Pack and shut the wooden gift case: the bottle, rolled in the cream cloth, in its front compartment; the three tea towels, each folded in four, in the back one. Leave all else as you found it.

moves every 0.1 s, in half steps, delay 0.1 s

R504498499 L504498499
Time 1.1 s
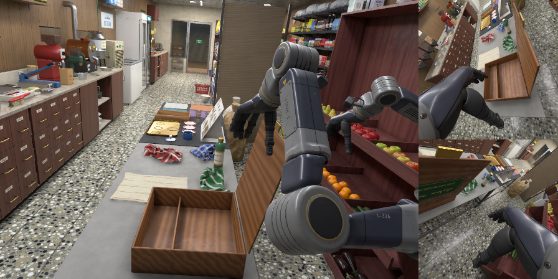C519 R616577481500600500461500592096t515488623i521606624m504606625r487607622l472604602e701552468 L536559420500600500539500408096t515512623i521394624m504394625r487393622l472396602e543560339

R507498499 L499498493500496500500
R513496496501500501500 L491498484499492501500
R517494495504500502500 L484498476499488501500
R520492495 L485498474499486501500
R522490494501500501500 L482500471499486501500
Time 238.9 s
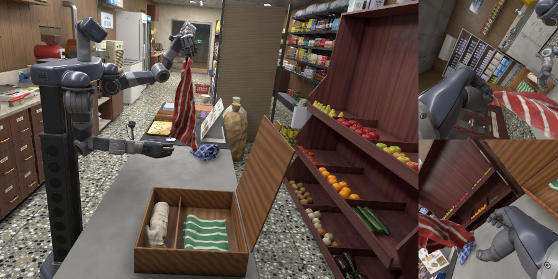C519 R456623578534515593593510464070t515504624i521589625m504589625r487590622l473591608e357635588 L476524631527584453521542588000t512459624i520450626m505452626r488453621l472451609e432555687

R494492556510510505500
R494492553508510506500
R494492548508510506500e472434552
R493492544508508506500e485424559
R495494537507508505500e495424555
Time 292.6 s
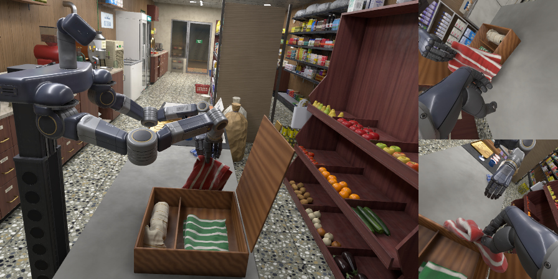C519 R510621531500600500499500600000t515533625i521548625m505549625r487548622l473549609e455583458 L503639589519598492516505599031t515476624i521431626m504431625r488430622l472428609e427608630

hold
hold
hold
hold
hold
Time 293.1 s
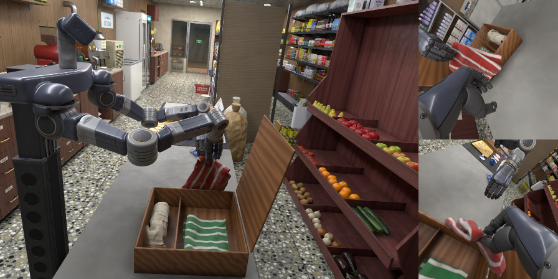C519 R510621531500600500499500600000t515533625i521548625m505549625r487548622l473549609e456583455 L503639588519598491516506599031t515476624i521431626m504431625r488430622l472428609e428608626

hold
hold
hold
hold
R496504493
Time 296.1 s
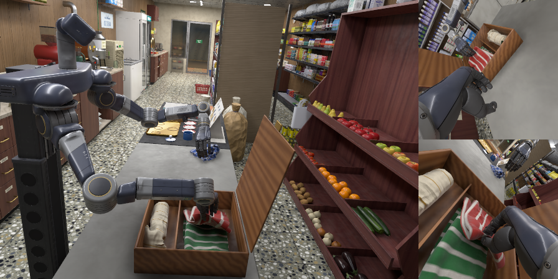C519 R510660482515597516499484599000t515533625i521548625m505549625r487548622l473549609e432611429 L503639587519598491516506599031t515476624i521431626m504431625r488430622l472428609e428608626

R498526464504500496500
R496524466504500499500e496502498
R497522470
R499522472501500499500
R497522476
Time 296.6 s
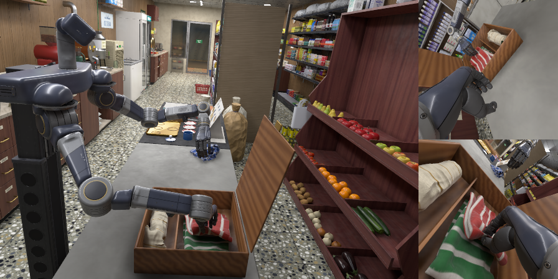C519 R510667473517597520499480598000t515533625i521548625m505549625r487548622l473549609e430613429 L503639587519598491516506599031t515476624i521431626m504431625r488430622l472428609e428608626

R496518477
R497516481
R498512486501500499500
R498506491
hold
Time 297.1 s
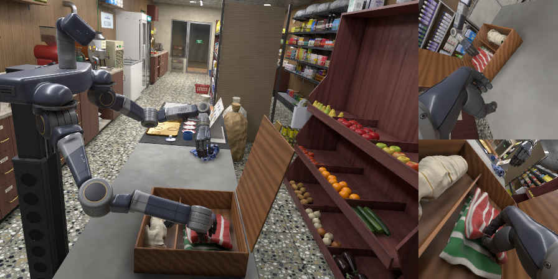C519 R510671469518596521498479598000t515533625i521548625m505549625r487548622l473549609e430614429 L503639587519598491516506599031t515476624i521431626m504431625r488430622l472428609e428608626

hold
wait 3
R497498503
hold
hold
hold
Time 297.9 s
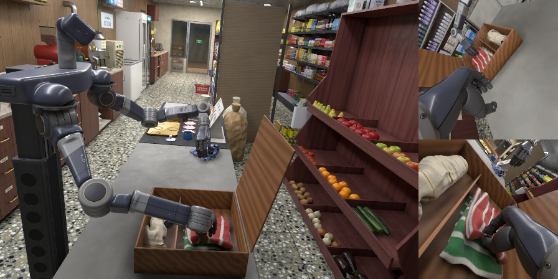C519 R510671469518596521498479598000t515533625i521548625m505549625r487548622l473549609e430614429 L503639587519598491516506599031t515476624i521431626m504431625r488430622l472428609e428608626

Rt503528489i499487494m499494497r500501500l499502500
R499498499t502514495i500500499m499504499r500508500l497509501
Rt501498499i501514501m499516500r499518500l499517501
Rt501491500i502514500m500513500r500515500l500516500
Rt500487501i501518499m500514500r501508499
Rt500492501i501510500m500507500r501506500l501506499
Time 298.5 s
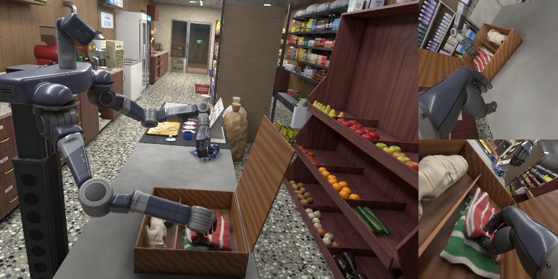C519 R510671469518596521498479598022t515527624i521564625m504565625r487564622l471567609e430614429 L503639587519598491516506599031t515476624i521431626m504431625r488430622l472428609e428608626

hold
hold
Rt500501500i500499500
R497498497
hold
R497498497
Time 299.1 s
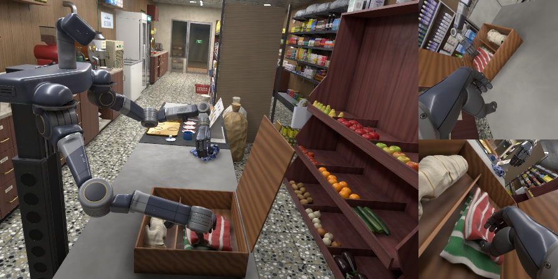C519 R510671469518596521498479598029t515525624i521568625m504569625r488568622l472570609e430613429 L503639587519598491516506599031t515476624i521431626m504431625r488430622l472428609e428608626

R497498497
R497498494
hold
R497500497
R497500497
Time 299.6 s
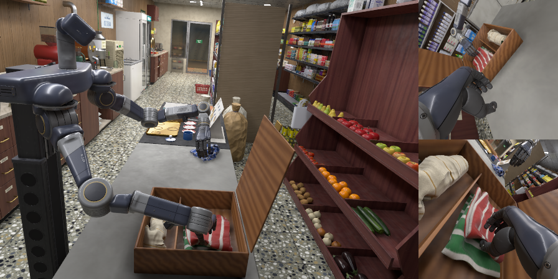C519 R510671468518596521498479598028t515525624i521568625m504569625r488568622l472570609e430613429 L503639587519598491516506599031t515476624i521431626m504431625r488430622l472428609e428608626

hold
hold
hold
R497482497499500501500
R497466497
R495456497497502500500
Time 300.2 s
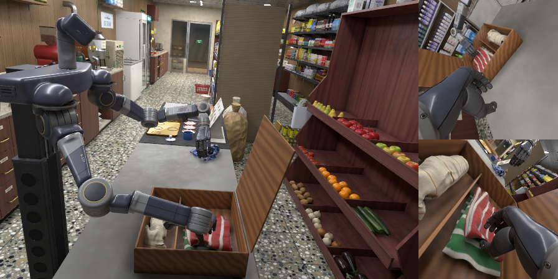C519 R510669467517596520498480598028t515525624i521568625m504569625r488568622l472570609e430612428 L503639587519598491516506599031t515476624i521431626m504431625r488430622l472428609e428608626

R493448498494502500500e494480478
R490440501494506503500e493476474
R486436505497510505500e487478474
R481434506498516507500
R478430509498518507500
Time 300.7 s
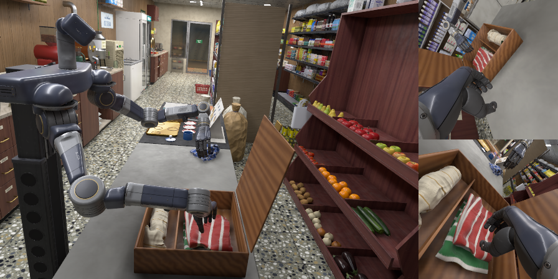C519 R507654467516598515505484599028t515525624i521568625m504569625r488568622l472570609e426607421 L503639587519598491516506599031t515476624i521431626m504431625r488430622l472428609e428608626

R477434510498520507500
R480444510500522508500
R481454509501524510500
R482462510502524509500e484486482
R482468510503522506500
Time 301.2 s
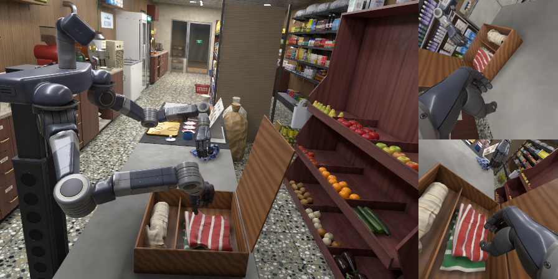C519 R502638469511599512526486595028t515525624i521568625m504569625r488568622l472570609e420604415 L503639587519598491516506599031t515476624i521431626m504431625r488430622l472428609e429608626

R484470509503522506500
R485474508503520506500
R487476506503518506500
R488480505501514504500
R490484504501512504500
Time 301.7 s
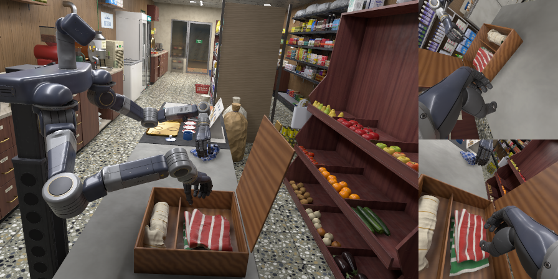C519 R499631471508599512545486588028t515525624i521568625m504569625r488568622l472570609e416602412 L503639587519598491516506599031t515476624i521431626m504431625r488430622l472428609e429608626

R494490503
R496496501500502500500
hold
hold
hold
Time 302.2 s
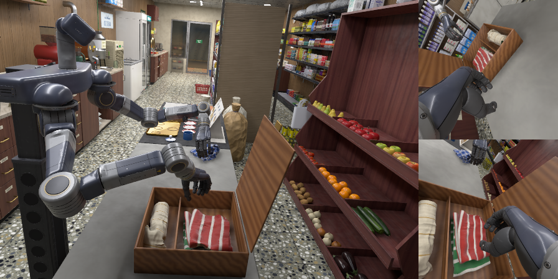C519 R498630472507599512549486586028t515525624i521568625m504569625r488568622l472570609e416602411 L503639587519598491516506599031t515476624i521431626m504431625r488430622l472428609e429608626

B500505500
B499513500
R498498504 B498523499
B497532499
B496540500
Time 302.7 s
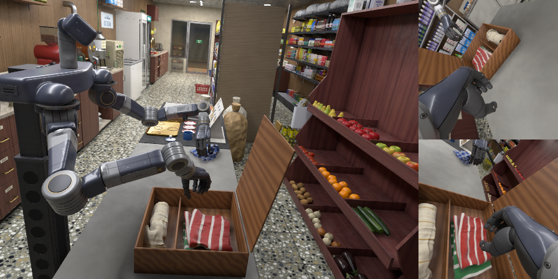C519 R497630478507599513549486586028t515525624i521568625m504569625r488568622l472570609e415602416 L503639593519598492517505598031t515476624i521431626m504431625r488430622l472428609e428608631

B495548500
B495554499
B495559499
B494562499
B494565499
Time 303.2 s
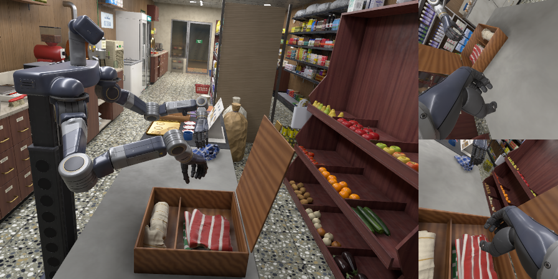C519 R494630510507599512549486586028t515525624i521568625m504569625r488568622l472570609e411602450 L500639625519598491517505598031t515476624i521431626m504431625r488430622l472428609e425608665

B494567499
B494567499
B494565499
B494563499
B495559499
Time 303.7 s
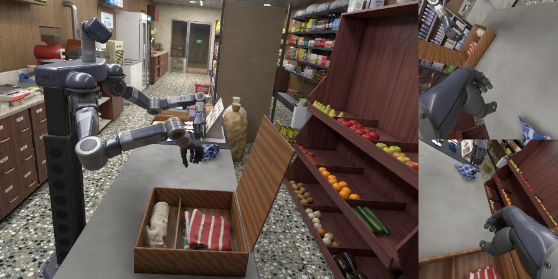C519 R490630546507599512549486586028t515525624i521568625m504569625r488568622l472570609e407602486 L496639661519598491517506598031t515476624i521431626m504431625r488430622l472428609e422608700

B495554500
B496547500
B496540499
B497532499
B498523500
